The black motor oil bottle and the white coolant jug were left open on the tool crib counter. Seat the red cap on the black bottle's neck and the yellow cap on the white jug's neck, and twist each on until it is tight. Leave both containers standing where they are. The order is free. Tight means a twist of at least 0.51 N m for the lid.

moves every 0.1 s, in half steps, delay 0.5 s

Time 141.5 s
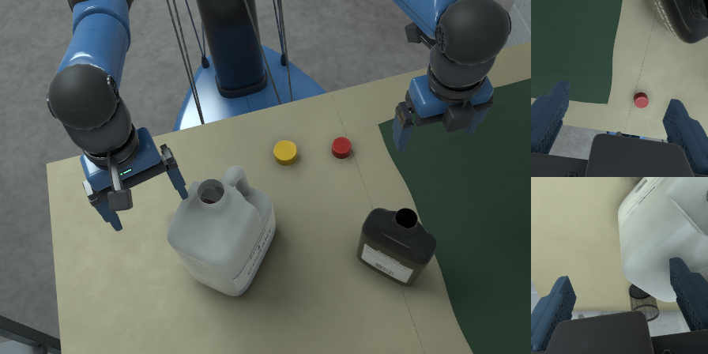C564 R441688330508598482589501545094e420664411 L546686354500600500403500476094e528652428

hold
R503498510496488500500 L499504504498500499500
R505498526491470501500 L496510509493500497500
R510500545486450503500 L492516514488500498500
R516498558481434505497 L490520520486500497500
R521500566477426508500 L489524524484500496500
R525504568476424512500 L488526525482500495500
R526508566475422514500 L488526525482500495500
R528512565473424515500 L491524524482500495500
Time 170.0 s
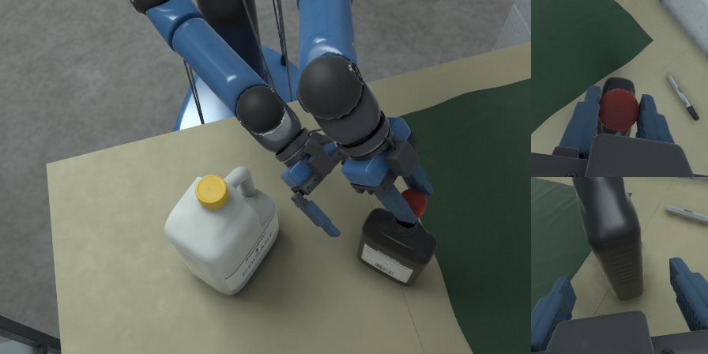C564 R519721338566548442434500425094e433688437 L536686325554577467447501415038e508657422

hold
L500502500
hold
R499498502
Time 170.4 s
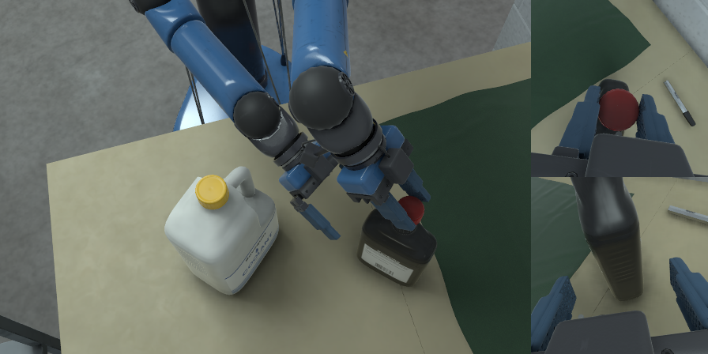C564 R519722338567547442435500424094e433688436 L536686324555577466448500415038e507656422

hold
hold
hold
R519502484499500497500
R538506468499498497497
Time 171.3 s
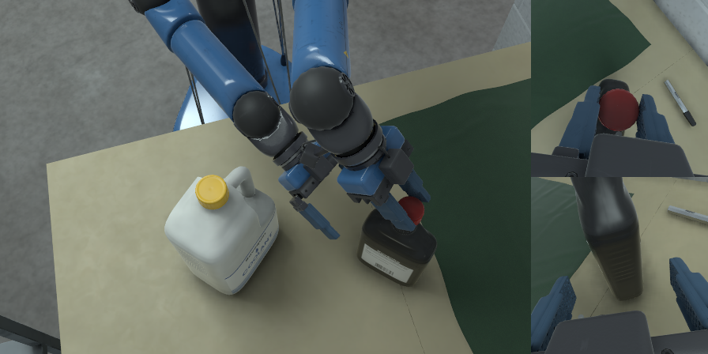C564 R520722336567547442435500424094e434687435 L536686324555577466448500415038e507656422

R513500490
hold
hold
R500498500500500500460
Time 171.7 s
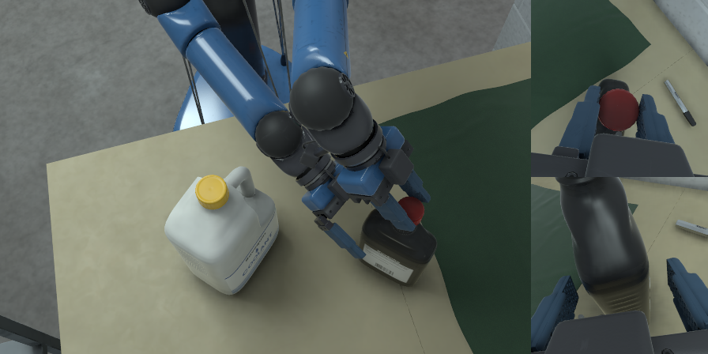C564 R530723328568547443435501424089e444675423 L536687324555577467448500415038e507656422

R500500500500500500460
R500500500500500500460
hold
hold
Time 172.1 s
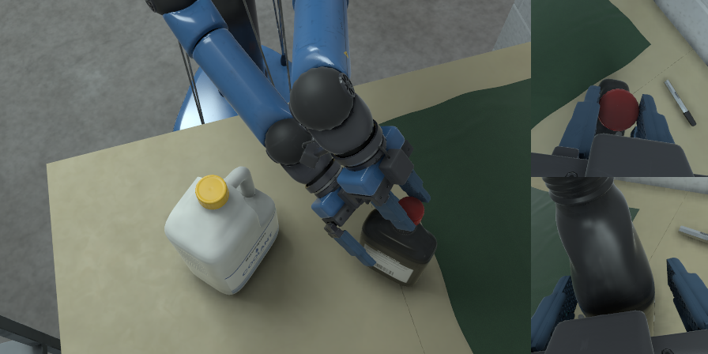C564 R532723326567547443435501424089e447671421 L536686324555577466448500415038e507656422

hold
hold
R502498501500500500460
R502500501500500500460 L500500500
R500500500500500500490
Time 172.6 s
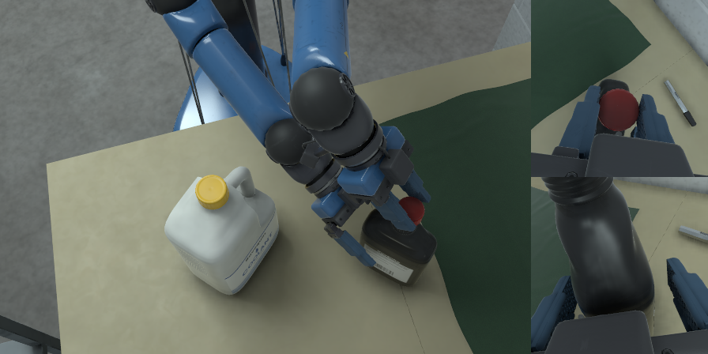C564 R532723326567547443435501424089e447671421 L536687324555577466448500415038e507656422

R498500499498500499490
R498500499498500499490
R498500499500502500490
hold
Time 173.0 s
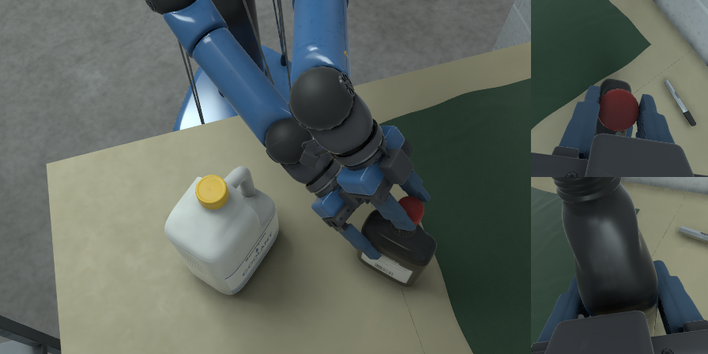C564 R532723326568547443435501424059e447671420 L536686324555577466448500415038e507656422

hold
hold
hold
L500502500499500497500
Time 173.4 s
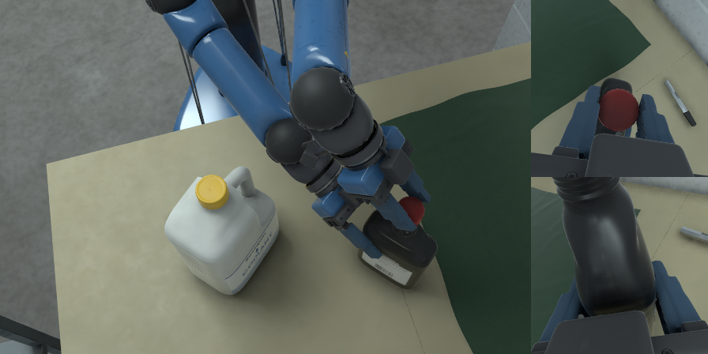C564 R532723326568546443435501424060e447671421 L536687324555577466448500415038e507656422

L497504501496498494500
L497508501495498492500
L497508501495500492500
L497508501495500492500
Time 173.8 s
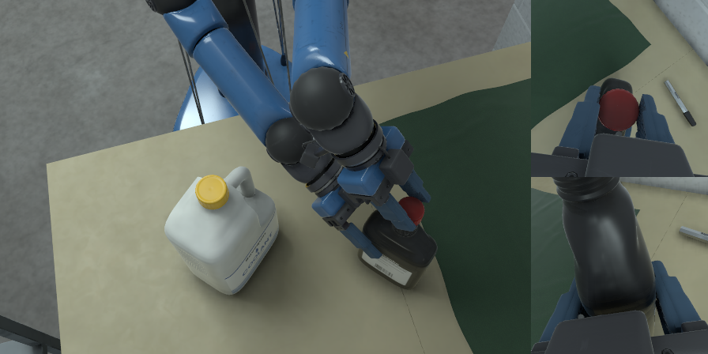C564 R532723326568546443435501424059e447671421 L536687324555577466448500415038e507656422

R498500499 L497508501495500490500
L497506501494500489500
L497506501493500491500
L497508501495500492500
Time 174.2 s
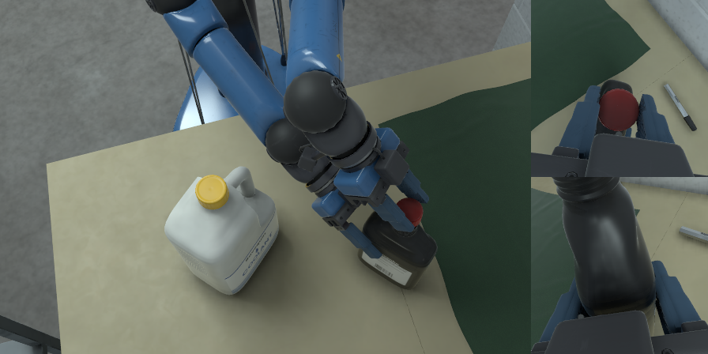C564 R532723326568546443435501424059e447671421 L536688324559573464448500415038e506659424

L498508499495500492500
L500508500
L500506500
L503502499
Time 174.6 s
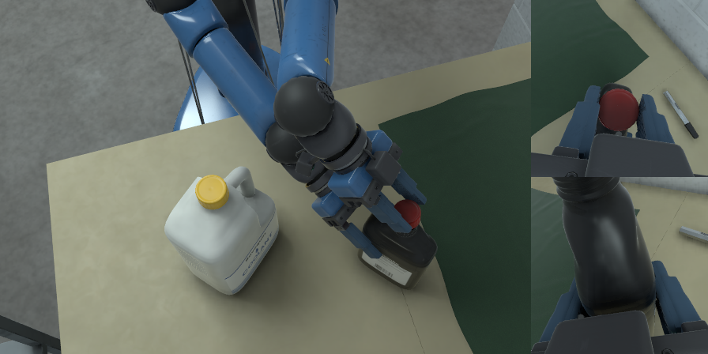C564 R532723326568546443435501424059e447671421 L536690324564567461448500414038e504662426

L505502498
L505502498501500503500
L503502497502500505500
L503502497507500509500
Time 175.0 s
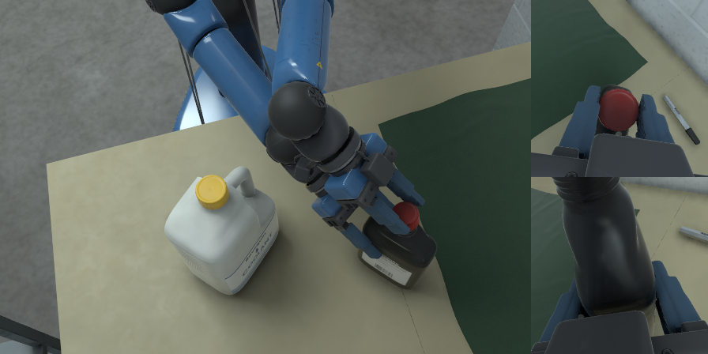C564 R532723326568546443435501424059e447671421 L536692324566563460448500414038e504663427

L503504499509500514500
L503506499509500516500
L500508500509500516500
L500508500506500511500
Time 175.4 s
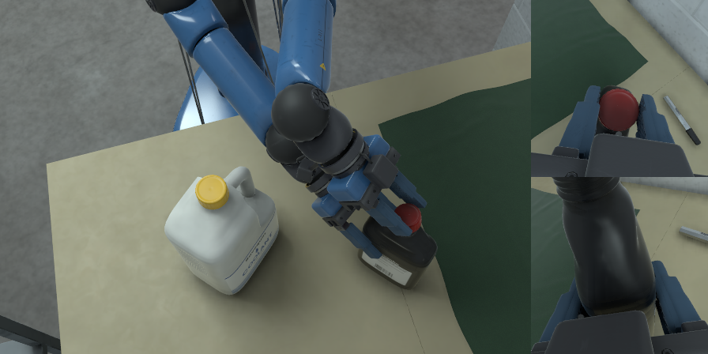C564 R532723326568546443435501424059e447671421 L536692324565565460448500414038e504662426

L500512500504500506500
L498512499
L498508499
L500504500
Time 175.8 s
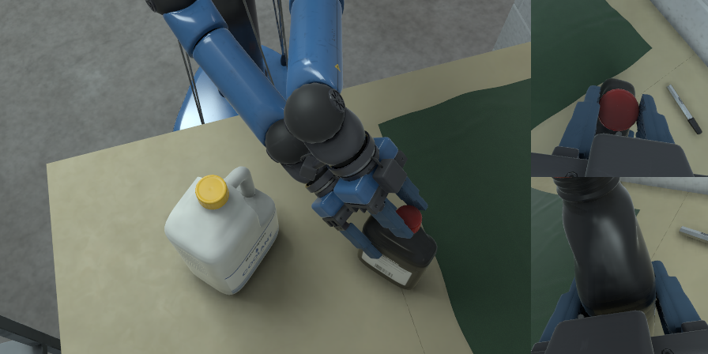C564 R532723326568546443435501424059e447671421 L537694323557575465448500414038e507658423

R498500499499500502500
hold
hold
L501506498500518500500
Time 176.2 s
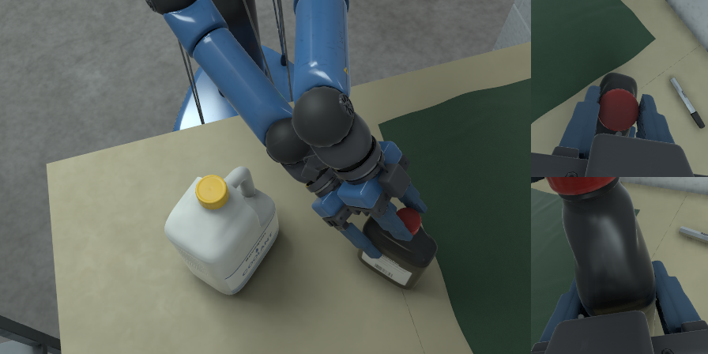C564 R532723326568546443435501424059e447671421 L536696324555577467448500414038e507657423

L499508497498540499500
L499508497498556499500
L500508496500566500500
R501500498 L498508495500570500500
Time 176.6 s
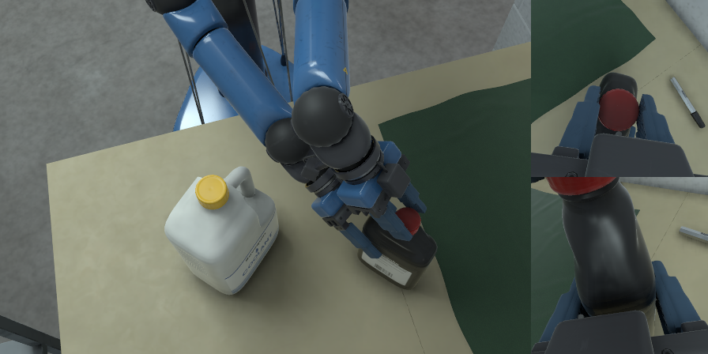C564 R532723326568546443435501424059e447671421 L536696324555577467448500414038e507657423

L497508497500572500500
L495508496500572500500
L495508496500572500500
L494508498500572500500
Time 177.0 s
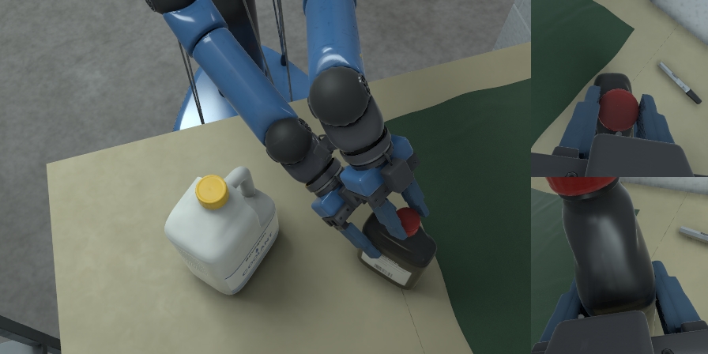C564 R532723326567546442435501424059e447671421 L536696323538577448419500441038e512669431

L496508499500572500500
L494508498500574500500
L494508500500570500500
L496508500500560500500
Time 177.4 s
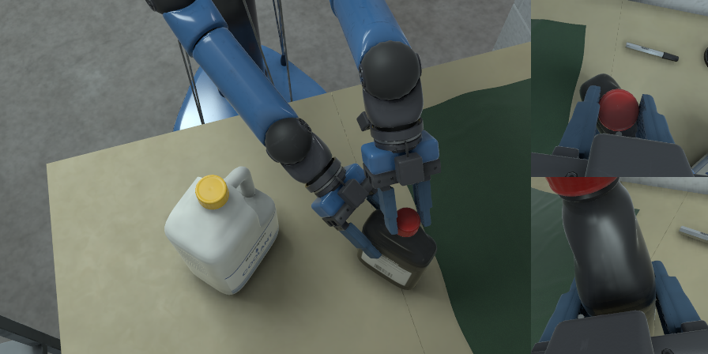C564 R532723326568546443435501424059e447670420 L535696323506577436400500491038e520673436

L496508500500546500514
L497508501500526500500
L498508499
hold
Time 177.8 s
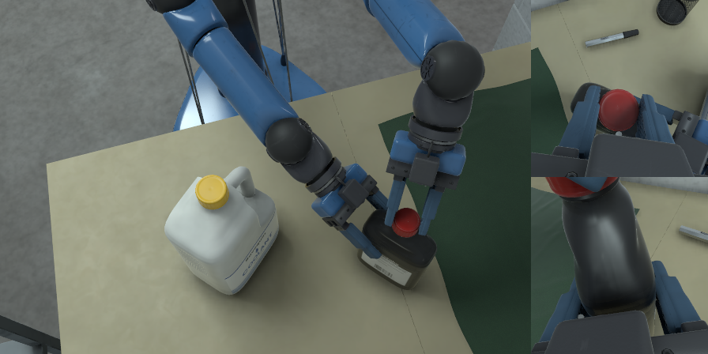C564 R532723326567547443435501424059e447670420 L534696323472576442410500544038e530667432

hold
hold
R500500500 L500500500500496500500
L503500499500474500500
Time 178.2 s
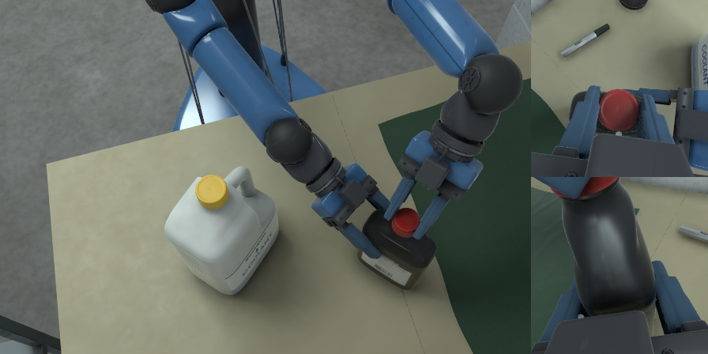C564 R532723326567547443435501424059e447671420 L534696323460576450422500562043e533660428

L503500499500446500500
L504500500500422500500
L505500498500408500500
L507500498500400500500
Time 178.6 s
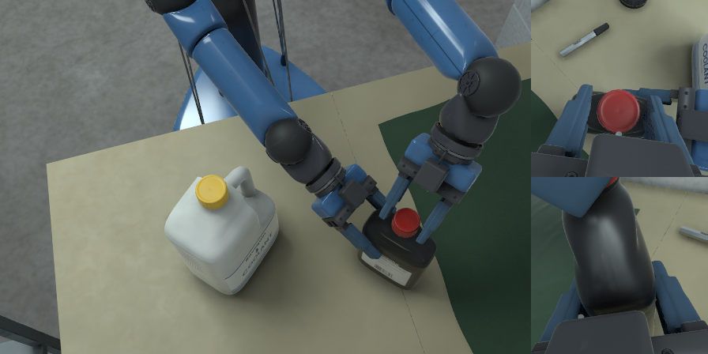C564 R532723326568547443435501424059e447671421 L534697323460577449421500562052e533661428

L506498500500398500500
L506498500500398500500
L506500502501400498500
L505498504499410497500
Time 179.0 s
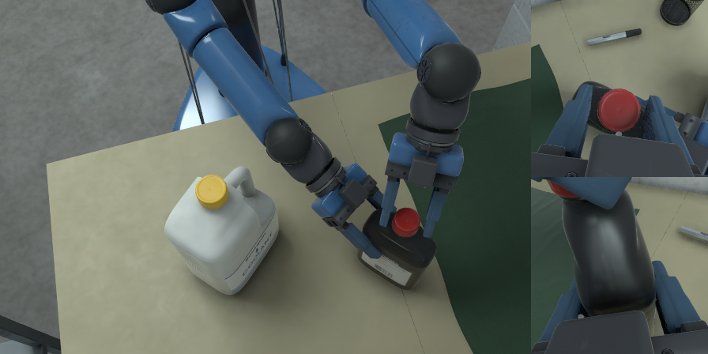C564 R532723326567546443435501424059e447671421 L535697323492577437401500512052e524672436

L502496505501426498460
L502498505501454498460
L501498503500480500460
hold
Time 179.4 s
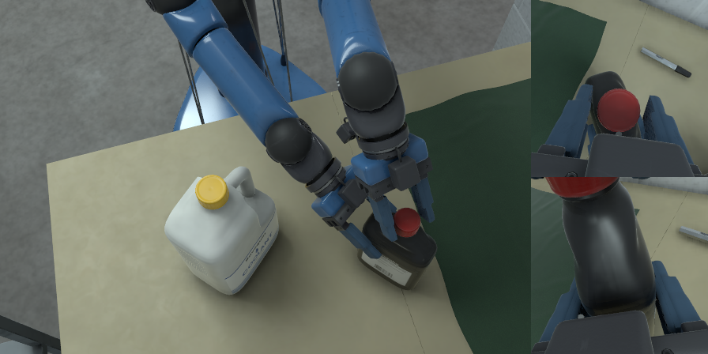C564 R532723326567546443435501424059e447671421 L536697323533577445415499447052e515672434

L502498501500500500460
L500500500500502500490
L500500500500502500490
L500500500500512500490
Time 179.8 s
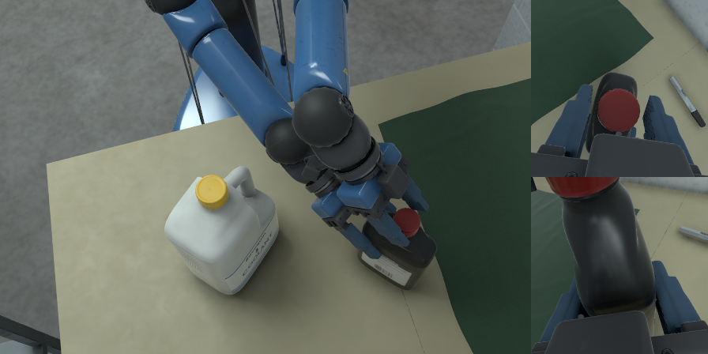C564 R532723326568546443435501424059e447671421 L536697323555576466448500415051e507658423

L498500499500530500500
L499500497500550500500
L499500497500564500500
L497500497500570500500
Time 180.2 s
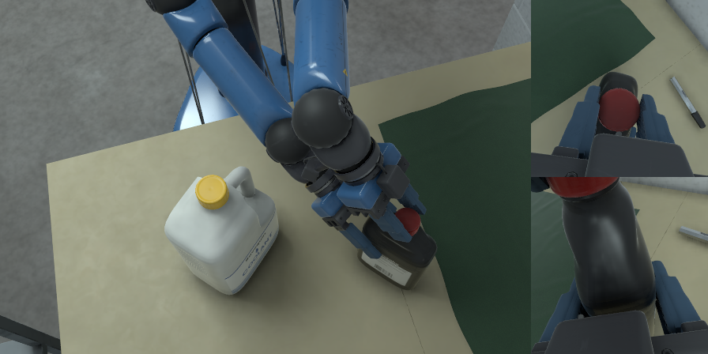C564 R532723326567546443435501424059e447671421 L537697323555576466448500415038e507658423

L497500497500570500500
L494500498500570500500
L494500498501572498500
L494500498501572498500
